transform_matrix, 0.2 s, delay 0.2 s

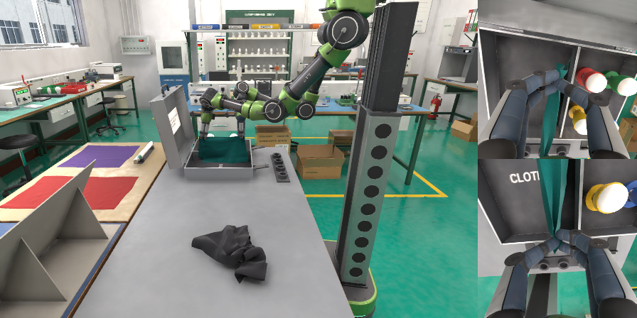R 500 -86 165, 0 1 -100, 16 -99 -1, 0, tips 0 -6 141, 12 7 144, -12 8 145. L 695 -55 165, 21 -2 -98, 21 -97 6, 0, tips 0 3 140, 12 -6 143, -12 -6 144. Base. Camera 265 1320 634, 16 -91 -39, -99 -17 -1
right matrix: 0.987 0.162 -0.004 0.500 0.162 -0.987 0.006 -0.086 -0.003 -0.006 -1.000 0.165; gripper: 0.000; thumb: 0.000 -0.006 0.141; index: 0.012 0.007 0.144; middle: -0.012 0.008 0.145
left matrix: 0.953 0.215 0.213 0.695 0.223 -0.975 -0.015 -0.055 0.204 0.062 -0.977 0.165; gripper: 0.000; thumb: 0.000 0.003 0.140; index: 0.012 -0.006 0.143; middle: -0.012 -0.006 0.144
base: 0.000 0.000 0.000

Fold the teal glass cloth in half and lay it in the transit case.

right matrix: 0.987 0.162 -0.001 0.489 0.162 -0.987 0.005 -0.026 0.000 -0.005 -1.000 0.101; thumb: 0.000 0.012 0.131; index: 0.012 -0.009 0.136; middle: -0.012 -0.008 0.136
left matrix: 0.953 0.215 0.214 0.685 0.223 -0.975 -0.018 0.004 0.205 0.065 -0.977 0.101; thumb: 0.000 -0.012 0.131; index: 0.012 0.008 0.136; middle: -0.012 0.009 0.137
